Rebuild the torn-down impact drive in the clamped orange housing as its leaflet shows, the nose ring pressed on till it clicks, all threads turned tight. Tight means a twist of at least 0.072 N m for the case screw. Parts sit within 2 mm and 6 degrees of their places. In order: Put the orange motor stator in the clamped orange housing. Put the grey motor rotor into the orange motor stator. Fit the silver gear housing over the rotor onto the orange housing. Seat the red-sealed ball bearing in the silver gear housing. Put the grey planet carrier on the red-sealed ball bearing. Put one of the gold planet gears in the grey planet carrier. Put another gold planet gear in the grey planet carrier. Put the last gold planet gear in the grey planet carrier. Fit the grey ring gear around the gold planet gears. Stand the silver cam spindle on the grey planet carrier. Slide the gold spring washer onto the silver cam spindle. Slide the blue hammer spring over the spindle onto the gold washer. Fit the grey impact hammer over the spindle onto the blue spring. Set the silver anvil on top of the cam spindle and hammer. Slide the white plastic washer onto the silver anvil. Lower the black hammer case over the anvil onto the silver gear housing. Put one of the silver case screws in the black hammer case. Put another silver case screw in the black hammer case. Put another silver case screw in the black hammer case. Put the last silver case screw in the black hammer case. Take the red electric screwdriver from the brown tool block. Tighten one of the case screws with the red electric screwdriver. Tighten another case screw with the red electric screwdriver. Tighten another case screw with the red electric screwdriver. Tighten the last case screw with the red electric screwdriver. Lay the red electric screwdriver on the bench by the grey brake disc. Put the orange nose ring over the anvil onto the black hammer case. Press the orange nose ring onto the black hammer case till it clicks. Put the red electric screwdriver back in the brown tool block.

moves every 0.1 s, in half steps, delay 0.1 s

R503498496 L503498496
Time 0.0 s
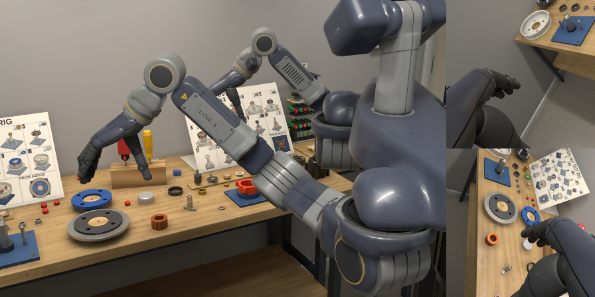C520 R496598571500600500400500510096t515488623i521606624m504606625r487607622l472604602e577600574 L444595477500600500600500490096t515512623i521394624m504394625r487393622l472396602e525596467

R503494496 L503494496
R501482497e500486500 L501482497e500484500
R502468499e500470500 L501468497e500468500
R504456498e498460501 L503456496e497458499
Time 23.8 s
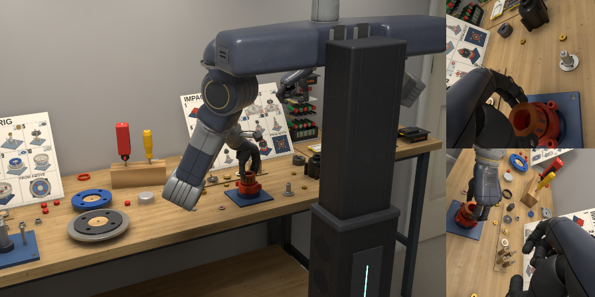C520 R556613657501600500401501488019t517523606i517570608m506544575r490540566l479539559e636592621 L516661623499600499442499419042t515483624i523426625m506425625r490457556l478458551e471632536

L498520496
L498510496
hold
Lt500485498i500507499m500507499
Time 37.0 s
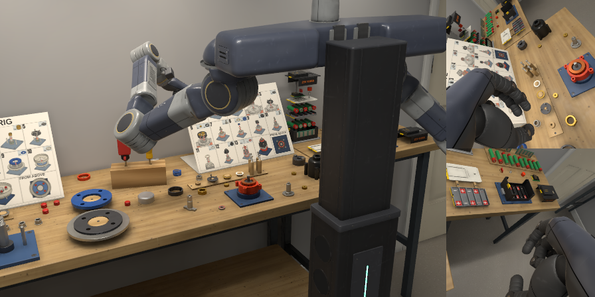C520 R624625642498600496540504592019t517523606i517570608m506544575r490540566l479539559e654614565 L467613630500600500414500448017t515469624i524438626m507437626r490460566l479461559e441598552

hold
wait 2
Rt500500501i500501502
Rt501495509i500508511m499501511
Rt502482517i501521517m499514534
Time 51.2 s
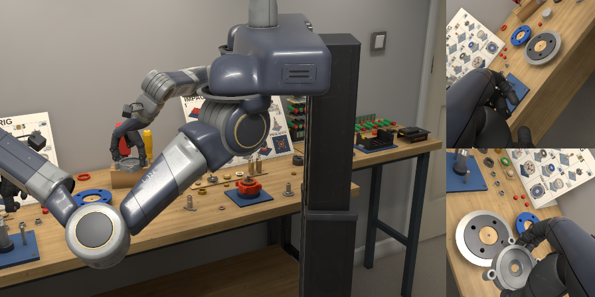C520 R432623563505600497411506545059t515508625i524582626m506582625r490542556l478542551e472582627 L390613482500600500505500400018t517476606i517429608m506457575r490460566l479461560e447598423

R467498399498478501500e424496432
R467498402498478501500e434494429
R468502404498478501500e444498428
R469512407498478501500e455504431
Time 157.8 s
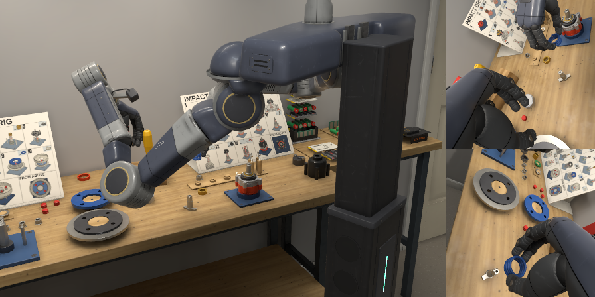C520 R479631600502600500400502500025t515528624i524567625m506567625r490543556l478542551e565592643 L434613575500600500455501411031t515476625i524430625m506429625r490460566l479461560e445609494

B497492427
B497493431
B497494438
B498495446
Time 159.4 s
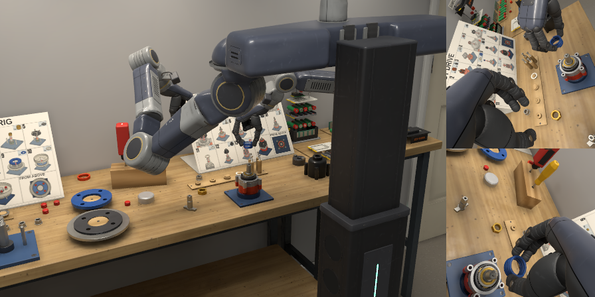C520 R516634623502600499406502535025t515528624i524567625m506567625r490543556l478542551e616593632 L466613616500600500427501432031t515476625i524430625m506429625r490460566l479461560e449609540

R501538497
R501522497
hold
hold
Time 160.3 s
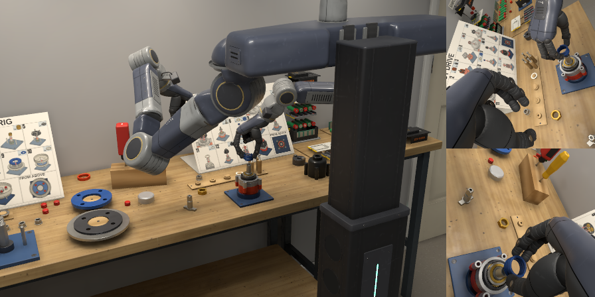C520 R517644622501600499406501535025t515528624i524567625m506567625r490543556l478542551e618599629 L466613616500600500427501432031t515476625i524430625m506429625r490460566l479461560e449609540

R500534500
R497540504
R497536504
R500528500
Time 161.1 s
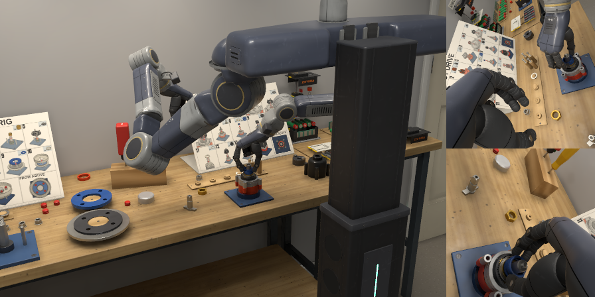C520 R516655623501600500406501535024t515528624i524567625m506567625r490543556l478542551e619604625 L466613616500600500427501432031t515476625i524430625m506429625r490460566l479461560e449609540

Rt500507498i499497499m500497499
Rt500502500i500499500m500499500
Rt500499500i500501500m500501500
Rt500498500i500502500m500502500
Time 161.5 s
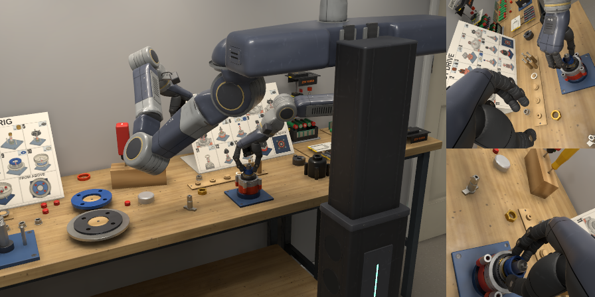C520 R516655623501600500406501535025t515527625i524567625m506567625r490543556l478542551e619604625 L466613616500600500427501432031t515476625i524430625m506429625r490460566l479461560e449609540

Rt500497500i500504500m500504500
Rt500496500i500505500m500504500
Rt500495500m500504500r500498504l500498504
Rr500499504l500499503
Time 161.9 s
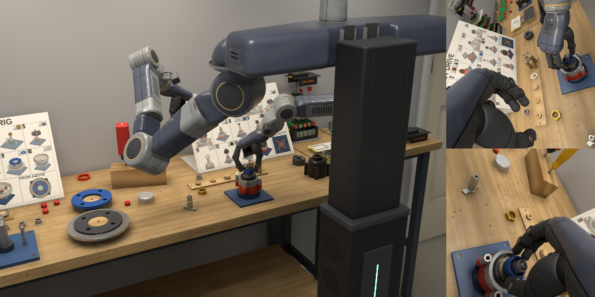C520 R516655623501600499406501535033t515524625i524571625m506571625r490543556l478542551e619604625 L466613616500600500427501432031t515476625i524430625m506429625r490460566l479461560e449609540

R502498499r500498507l501498506
Ri500501500r500499505l500500503
Rr500500504l500500503
Rr500500502l500500502
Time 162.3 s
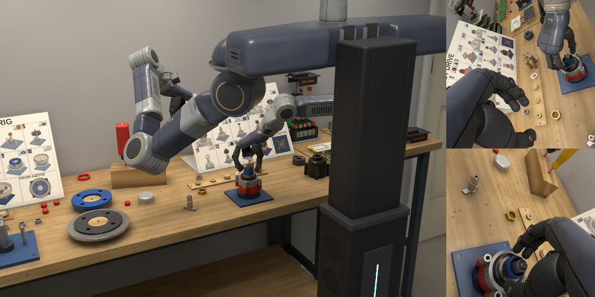C520 R516655623501600499406501535038t515520625i524573625m506574625r490540563l478540556e619604625 L466613616500600500427501432031t515476625i524430625m506429625r490460566l479461560e449609540

Rr500500502
R501498497
R501496497r500500501l501500501
R502492499
R502486499l500499501
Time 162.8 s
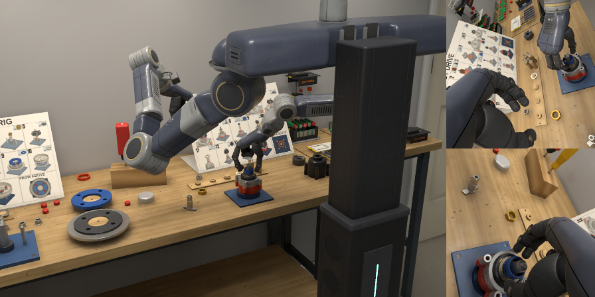C520 R516655623501600499406501535039t515520625i524574625m506574625r490540566l478540558e619604625 L466613616500600500427501432031t515476625i524430625m506429625r490460566l479461560e449609540

R502470499l500499501
R501454497e495476516
R503458496e497474515
R505470497
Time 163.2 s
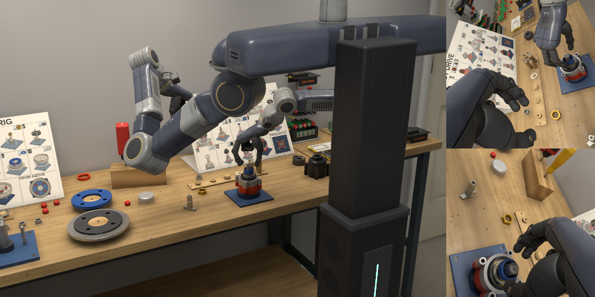C520 R516648623501600500406501535039t515520625i524574625m506574625r490540566l479539560e618600628 L466613616500600500427501432031t515476625i524430625m506429625r490460566l479461560e449609540

R505484497
hold
hold
hold
Rt500506500i500496500m500495500
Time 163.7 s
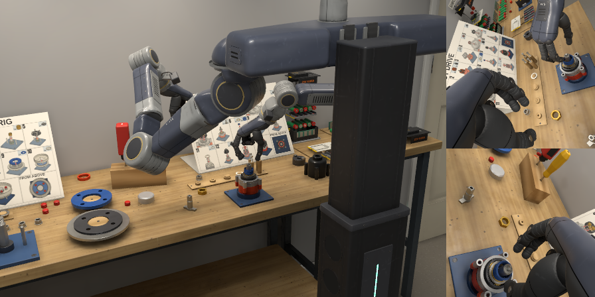C520 R517645623501600499406501535039t515520625i524574625m506574625r490540566l479539560e619599628 L466613616500600500427501432031t515476625i524430625m506429625r490460566l479461560e449609540

hold
Rt500506500i500496500m500495500
Rt500505500i500496500m500495500
Rt500505500i500496500m500495500
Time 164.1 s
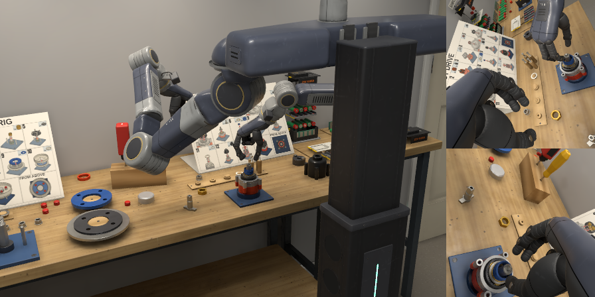C520 R517645623501600499406501535027t515526625i524569625m506568625r490540566l479539560e619599628 L466613616500600500427501432031t515476625i524430625m506429625r490460566l479461560e449609540

Rt500505500i500496500m500495500
Rt500505500i500496500m500495500
Rt500505500i500496500m500495500
Rt500505500i500496500m500495500
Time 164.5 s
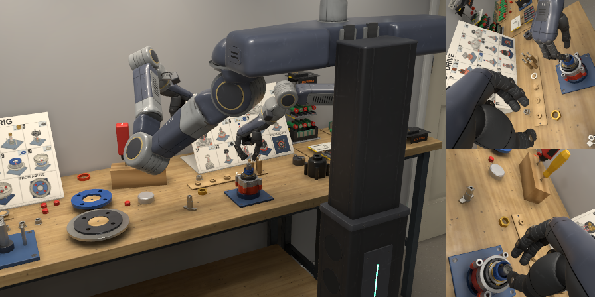C520 R517645623501600499406501535014t515533625i524564625m506561625r490540566l479539560e619599628 L466613616500600500427501432031t515476625i524430625m506429625r490460566l479461560e449609540

Rt500505500i500496500m500495500
Rt500505500i500496500m500495500
Rt500505500i500496500m500495500
Rt500505500i500496500m500495500
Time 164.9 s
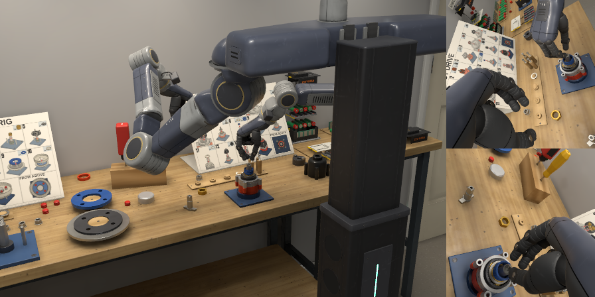C520 R517645623501600499406501535004t515539625i524559625m506555625r490540566l479539560e619599628 L466613616500600500427501432031t515476625i524430625m506429625r490460566l479461560e449609540

Ri500495500
Ri500495500
Ri500495500
Rt500503499i500499500m500498499
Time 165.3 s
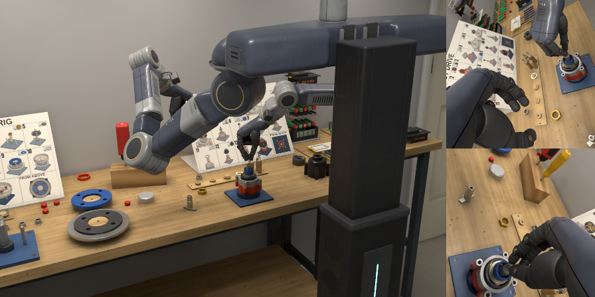C520 R517645623501600499406501535000t516542625i524554625m506552626r490540566l479539560e619599628 L466613616500600500427501432031t515476625i524430625m506429625r490460566l479461560e449609540

Rt500508497i499498499m500496498r500500498l500500498
Rt500510496i499497498m500495497r500500497l501500497
R501504497t500505498i499499499m500497499r500500497
R501512497t500504499r500500497l501500497
R501516497l500501498
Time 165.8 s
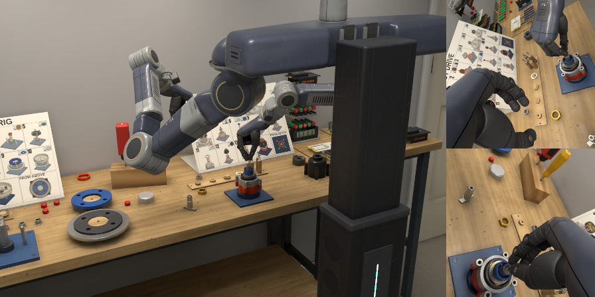C520 R517645623501600500406501535000t516544624i524553625m506551625r490540563l479539557e619599628 L466613616500600500427501432031t515476625i524430625m506429625r490460566l479461560e449609540

R501514497r500501498
R502510499
R500510500
R500514500499500498500t502521490i498490496m499489494
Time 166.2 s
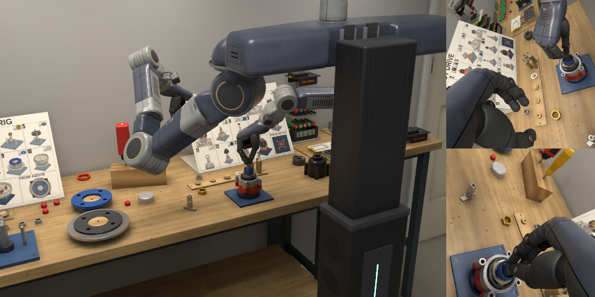C520 R517648622501600499406501535000t516544624i523554625m506551626r490541561l479540555e619601627 L466613616500600500427501432031t515476625i524430625m506429625r490460566l479461560e449609540

R499516503t505537478i496482491m498481488l500500499
R499516503t507544468i495477487m497477484r499501498l500501498
Rt506541471i494478488m498480486r500500497
R502516499t505535476i495480490m498482488r500501497l500501498
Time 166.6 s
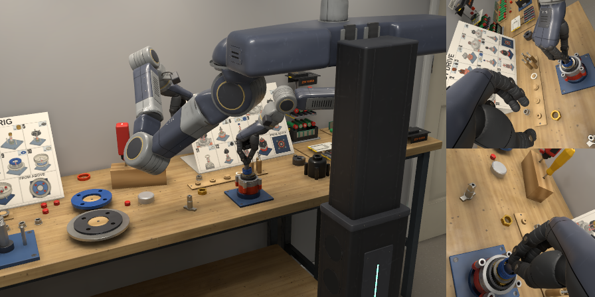C520 R516649623500600499406501535000t516549622i524553625m506548624r490541560l479540554e618601627 L466613615500600500427501432031t515476625i524430625m506429625r490460566l479461560e449609540

Rt505534477i495481490m498483488
R503512501499500498500t506535476
R503506501t505531481i496483492m499485490
R503500501t504526485i496485493m499487492
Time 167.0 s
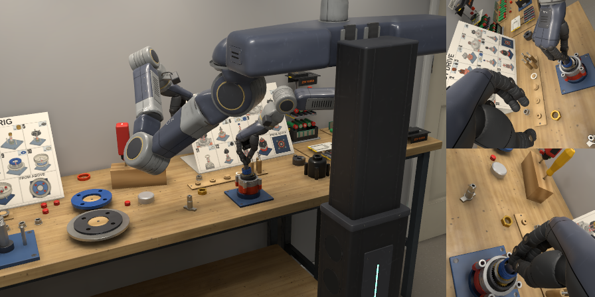C520 R516649623500600499406500534000t516550622i524553625m506548624r490542557l478541552e618601627 L466613615500600500427501432031t515476625i524430625m506429625r490460566l479461560e449609540

R502492499t503521489i497487495m499489494r500500501
R502484499t503517492i499488495m500492495l501500501
R502478499t502513494i500490496m500494496r500500502l501499502
R501480497m499494496
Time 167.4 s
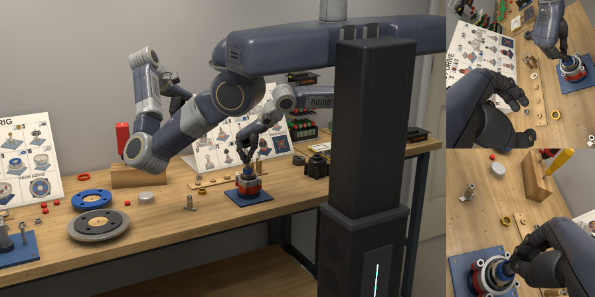C520 R516647623501600499406501535000t516549623i523555626m507548624r490542558l478541552e618600628 L466613616500600500427501432031t515476625i524430625m506429625r490460566l479461560e449609540

Rt500515493m498493496r500499501
Rt501517492i497489495m498491495
Rt501518491
Rt502519491i496489495m499491495
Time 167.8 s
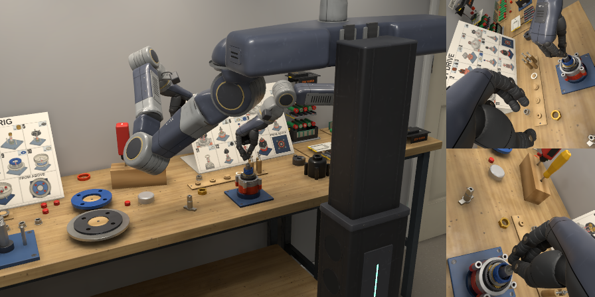C520 R516645623501600499406501534000t516549622i525554625m506548624r490541560l479540554e618599628 L466613615500600500427501432031t515476625i524430625m506429625r490460566l479461560e449609540

R512502509500504500500t502513494i497493497m501496497r499500501l500500501
R527506533500512500500t500490501i500509501m502511502r500500502l500500502e527498494
R543508554500520500500t500465504i501525502m501531504l501498503e540498489
R555512570500528500500t498458503i502525501m501537503r500500502l501498503e549500485
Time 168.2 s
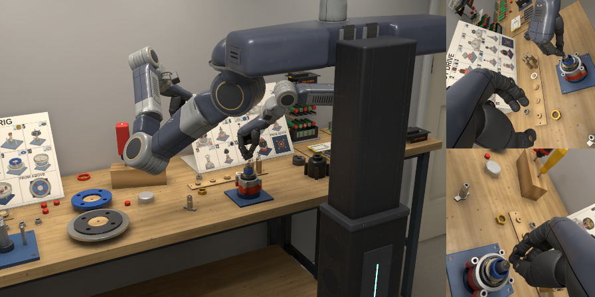C520 R518646626501600499408501538000t516551622i524557626m505548623r490541561l479540555e620599628 L466613616501600500427501432031t515476625i524430625m506429625r490460566l479461560e449609540

R561514578500530500500t498465500i500523499r500500502l500499503
R563514582502530499500t499483499m501514499r500500502
R561514583502530499500r500500502
R561514581500530500500t501499500i499501499r500500502l500501501e532500483
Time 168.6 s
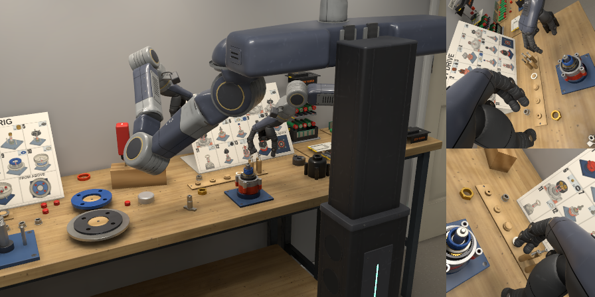C520 R531649643501600499418501558062t514508624i525586626m506585626r490541563l479538559e631600623 L466613616500600500427501432031t515476625i524430625m506429625r490460566l479461560e449609540

R561514581502530499500t501500500i499500500e526498486
R561514581502530499500r500499501e521500488
R562516580500530500500e515502490
R562514580502530499500e511500491
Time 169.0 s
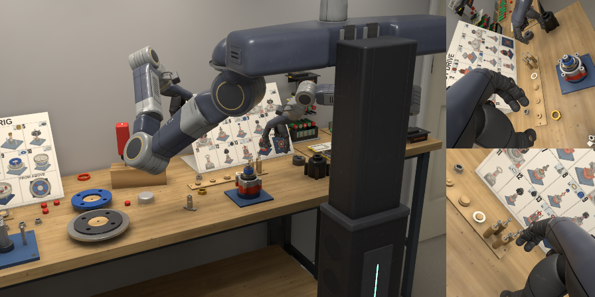C520 R546652664501600498436502577066t515507624i524587625m506587626r490540566l479539560e638600619 L466613616500600500427501432031t515476625i524430625m506429625r490460566l479461560e449609540

R561514581502530499500e505500497
R560514579502530499500
R558520576502528499500
R554534569500526500500e490504503
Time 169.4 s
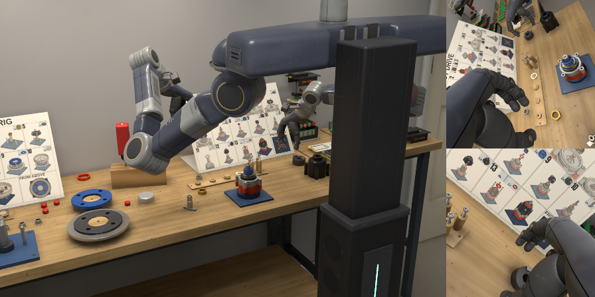C520 R558656680501600499453502588066t515507624i524587626m506587626r490540566l479539560e639601618 L466613616500600500427501432031t515476625i524430625m506429625r490460566l479461560e449609540

R540542551500520500500
R521546525502510499500
R508536507
hold
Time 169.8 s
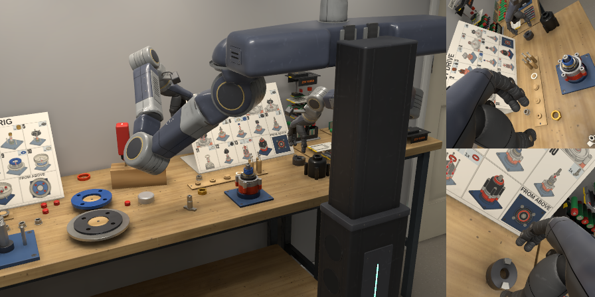C520 R567665691501600498466502594066t515507624i524587626m506587626r490540566l479539560e637603618 L466613616500600500427500432031t515476625i524430625m506429625r490460566l479461560e449609540

R501500497
hold
hold
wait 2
R499498498
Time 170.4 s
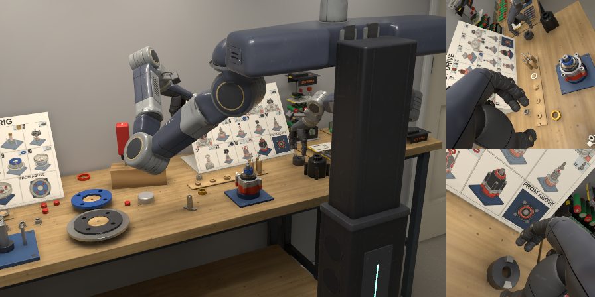C520 R567667691501600499466502594066t515507624i524587626m506587626r490540566l479539560e637604618 L466613616500600500427501432031t515476625i524430625m506429625r490460566l479461560e449609540

hold
R499496498
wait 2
R503520496
R506540494
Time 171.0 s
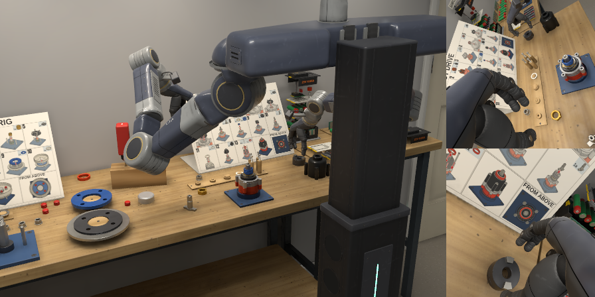C520 R567666692501600499466502594066t515507624i524587626m506587626r490540566l479539560e637604618 L466613616500600500427501432031t515476625i524430625m506429625r490460566l479461560e449609540

R504544495
R503536496e490510499
R501520497e494502501
R501506497
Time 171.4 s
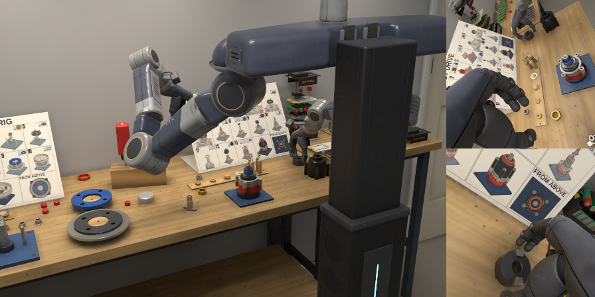C520 R568675691501600499466502594066t515507624i524587626m506587626r490540566l479539560e635607616 L466613616500600500427501432031t515476625i524430625m506429625r490460566l479461560e449609540

hold
hold
Rt500504500i500496500m500496500
Rt500505500m500495500
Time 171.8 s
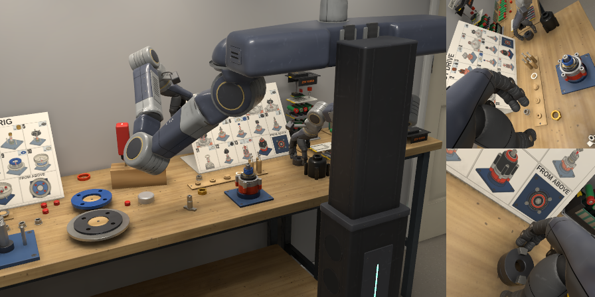C520 R568676691501600499466502594065t515507624i524587626m506587626r490540566l479539560e635607616 L466613616500600500427501432031t515476625i524430625m506429625r490460566l479461560e449609540

Rt500505500i500496500m500495500
Rt500505500i500495500m500495500
Rt500504500i500495500m500495500
Rt500504500i500495500m500494500
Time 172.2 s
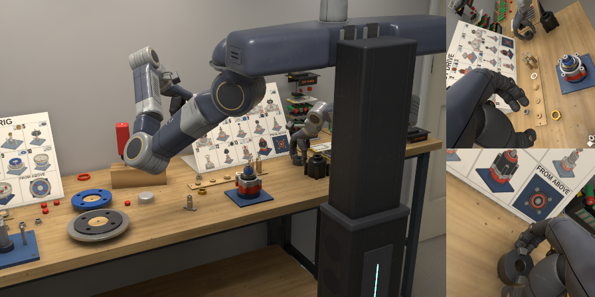C520 R568676691501600499466502594053t515513624i524581626m506580626r490540566l479539560e635607616 L466613616500600500427501432031t515476625i524430625m506429625r490460566l479461560e449609540

Rt500504500i500495500m500494500
Rt500504500i500495500m500500499
Rt500499500i500495500
Rt500503500i500498500m500497499
Rt500509499i499496499m500493499r500500498l500500498
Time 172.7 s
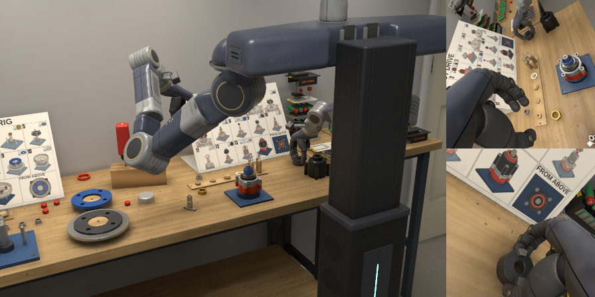C520 R568676691501600499466502594046t515515625i524575626m506578625r490540566l479539560e635607616 L466613616500600500427501432031t515476625i524430625m506429625r490460566l479461560e449609540

Rt501515498i499494499m500491499r500500497l501500497
R501494497t501515498
R499476498t501516498i499493499m500492499r500500497l501501497
R500452500i499492499m500492498r500500497
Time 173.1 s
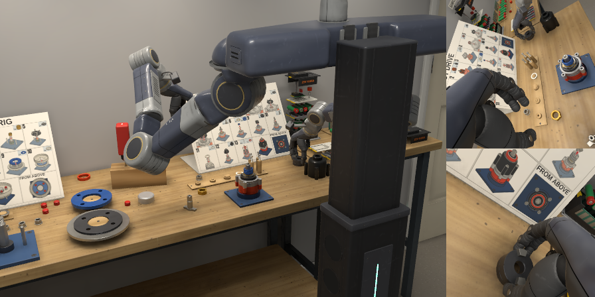C520 R568675691501600499466502594043t515517625i524575626m506575626r490540563l479539557e635607616 L466613616500600500427501432031t515476625i524430625m506429625r490460566l479461560e449609540

R500426500r500500497l500500498
R499406498t501515497r500500497l500500498e517460518
R497394495e518452520
R491396487500494500500r499501498l500501498e514456517
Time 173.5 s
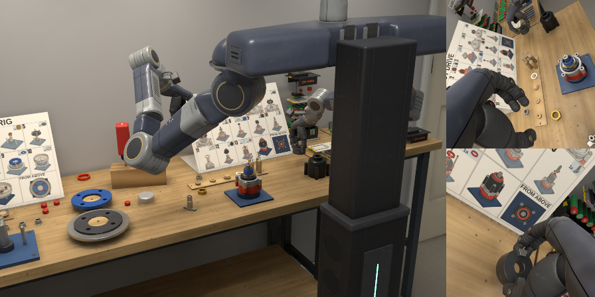C520 R568662691501600499466501594043t515517625i524575626m506575626r491540560l479540554e638602618 L466613616500600500427500432031t515476625i524430625m506429625r490460566l479461560e449609540

R475416468500482500500e511466512
R462440448498472501500e509474509
R454466437498466501500r500501499l500501498e505486504
R452486433500464500500e499496503
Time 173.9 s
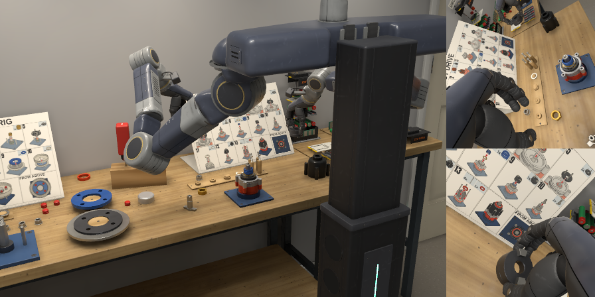C520 R563643685501600499455501589043t515517624i524575626m506575626r490541558l478541552e642594620 L466613616500600500427500432031t515476625i524430625m506429625r490460566l479461560e449609540

R452494433500464500500e495502503
R453496435500464500500r500501499e494500506
R453498435498464501500e490498508
R453496435498464501500e487496509
